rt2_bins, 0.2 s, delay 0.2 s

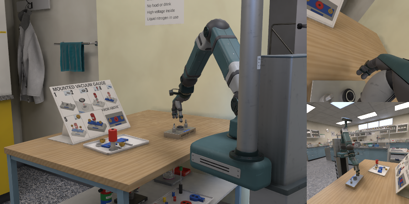R 667 -241 93, -1 1 -100, 92 -40 -1, 84, tips 15 -3 124, 21 96 125, 4 96 125. Base. Camera -584 890 455, 78 -61 -16, -62 -79 -1

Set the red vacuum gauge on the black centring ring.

0 127 163 139 127 128 141 94 128 127 128 128 129 128 128 132 128 128 128 128
